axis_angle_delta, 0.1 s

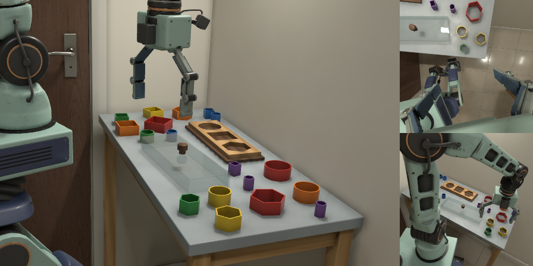R 200 -276 253, 0 0 -100, 0 -100 0, 138. Base. Camera -402 -1028 522, 65 69 -31, 74 -67 6

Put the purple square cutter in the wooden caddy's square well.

position: 0.1 0.1 0.0; rotation: -0.74 0.67 0.05 0.2
base: 2.4 2.5 0.0
